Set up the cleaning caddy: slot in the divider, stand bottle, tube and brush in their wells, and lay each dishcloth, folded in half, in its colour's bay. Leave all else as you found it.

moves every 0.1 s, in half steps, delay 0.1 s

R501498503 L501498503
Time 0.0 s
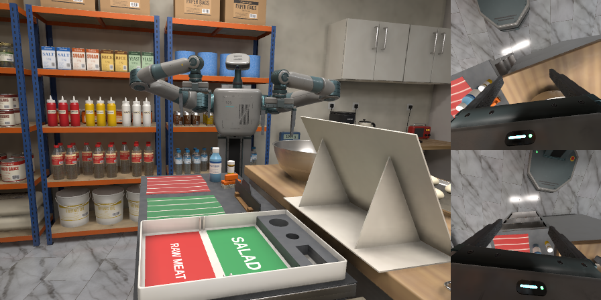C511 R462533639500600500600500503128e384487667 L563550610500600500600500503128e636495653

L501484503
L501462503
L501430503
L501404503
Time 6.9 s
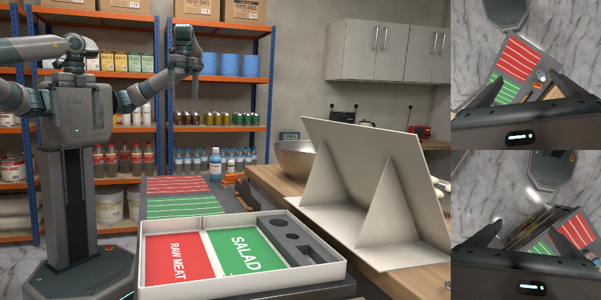C511 R371533513500600500558500581128e302487470 L455510577500600500558500582128e454465660

B502465519
B502469516
B502474514
B502478511
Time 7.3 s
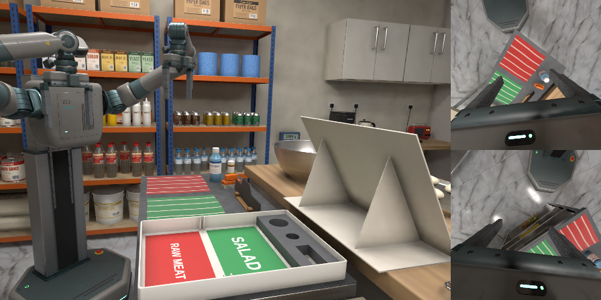C511 R369533504500600500554500584128e303487457 L450510572500600500554500584128e445465655

B502483509
B501487507
B500492504
hold
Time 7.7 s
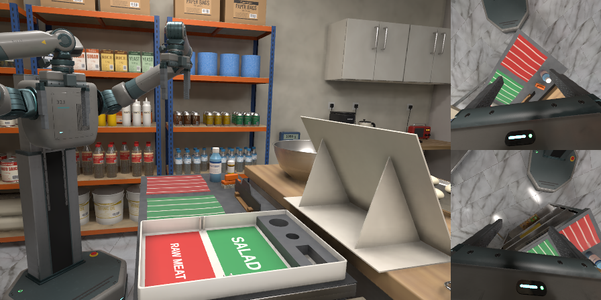C511 R369534499500600500552500586128e304487450 L448510570500600500551500586128e440465652

B502497501
B506494503
B510489504
B514484505
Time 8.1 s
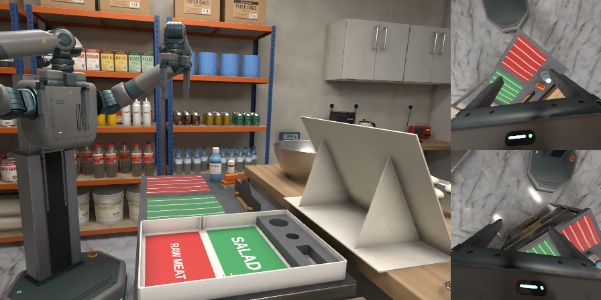C511 R370533499500600500551500586128e305487448 L448509569500600500551500586128e440465651

B518479507
B522474509
B525470510
B528467511
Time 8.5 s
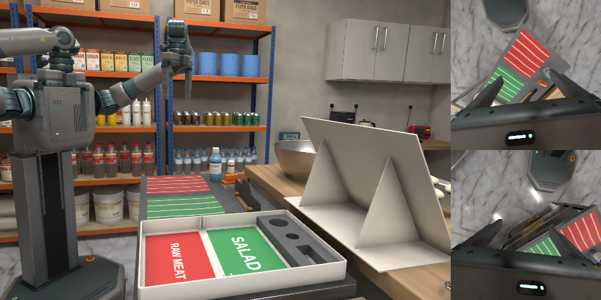C511 R375533488500600500549500587128e310487437 L451510560500600500549500587128e441465643

B532463513
B536459514
B539456516
B541453516
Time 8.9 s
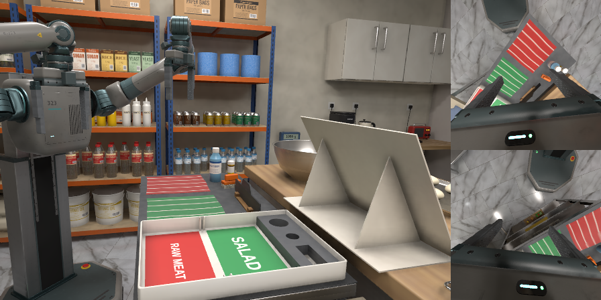C511 R383533470500600500546500589128e320487418 L457510545500600500546500589128e443465628

B543451517
B545448518
B547446519
B548444519
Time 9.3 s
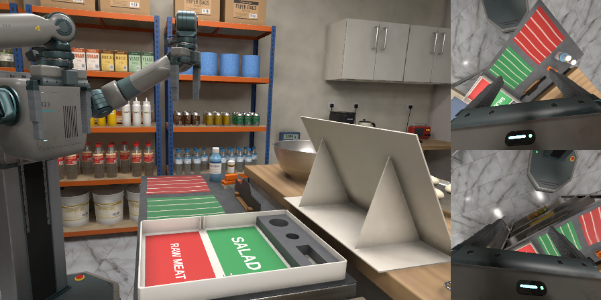C511 R395533447500600500541500591128e335487393 L465510526500600500541500591128e447465609

B550444520
B551443520
B551442520
B550442520
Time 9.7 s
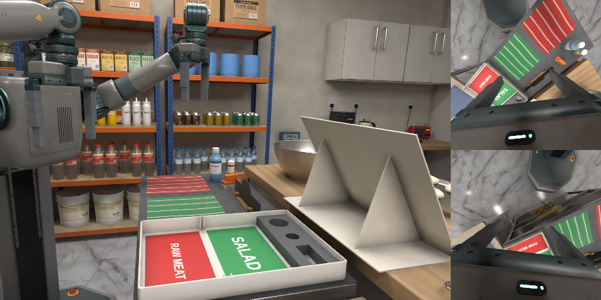C511 R411533422500600500536500593128e353487365 L476510504500600500536500593128e453465586

B550442520
B550443520
B549444519
B548446519
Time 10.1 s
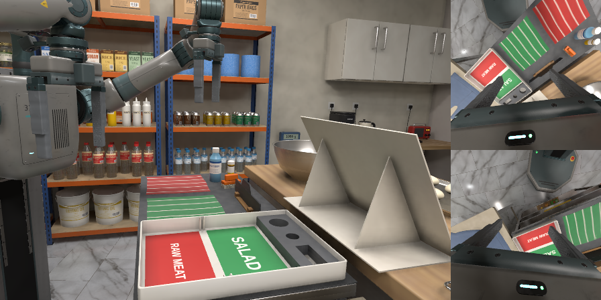C511 R427533397500600500530500595128e373487337 L488510483500600500530500595128e460465564

B546447518
B544450518
B542452517
B539455516
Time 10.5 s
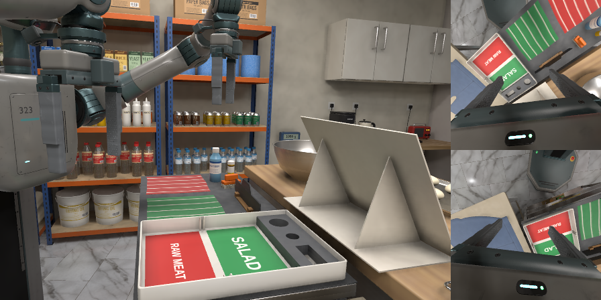C511 R444534375500600500525500597128e393487312 L500510465500600500525500597128e468465544

B536458514
B533462513
B530466512
B526470511
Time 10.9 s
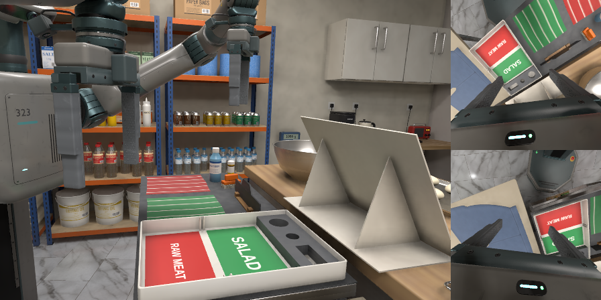C511 R458534359500600500521500598128e410487293 L510510451500600500521500598128e475464528

B523474509
B519478507
B515482506
B510487504
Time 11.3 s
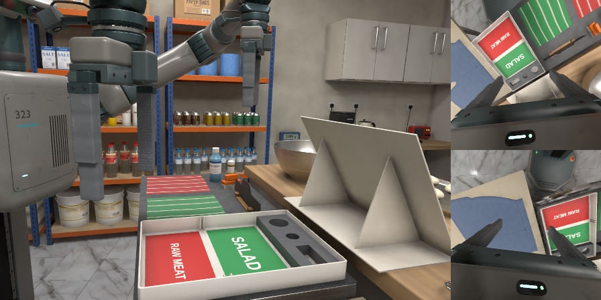C511 R466534350500600500519500598128e422487282 L516510443500600500519500598128e480464518

B507492503
hold
hold
hold
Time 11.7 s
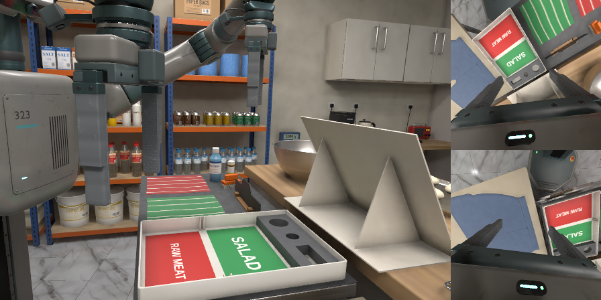C511 R469533347500600500518500598128e425487278 L518510441500600500518500598128e481464515

hold
hold
hold
R497502498500484500495 L499514516498486499494
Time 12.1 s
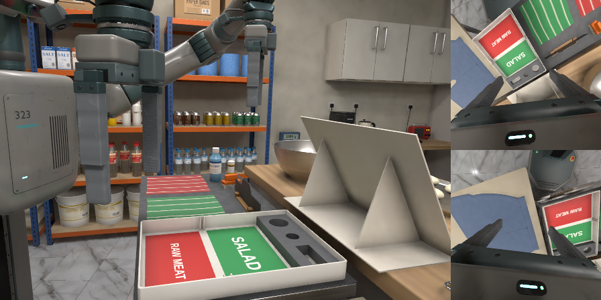C511 R469533348500600500518500598128e425487278 L518510441500600500518500598128e482465515

R495506497500468500491 L498528532496472499487
R493508496500454500500 L500542548493460500500
R493510496500450500495 L500546550491454499493
R493510493500450500500 L502548552491454499500
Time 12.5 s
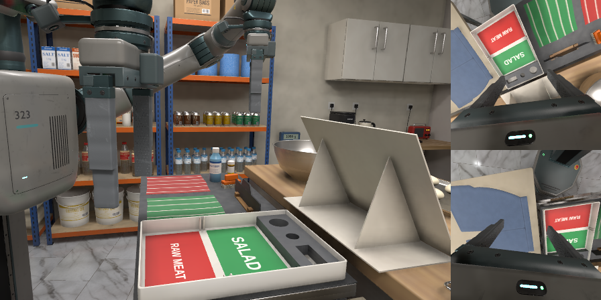C511 R468535347500600500501500600114e425488277 L518515446500600498503502600108e481467520

R494510491500450500496 L501548549491452499494
R494510491500450500500 L501548549492454502500e482528560
R494510491500450500495 L500548550492454502493e480528559
R493510493498452499500 L500548550491454503500e479528558
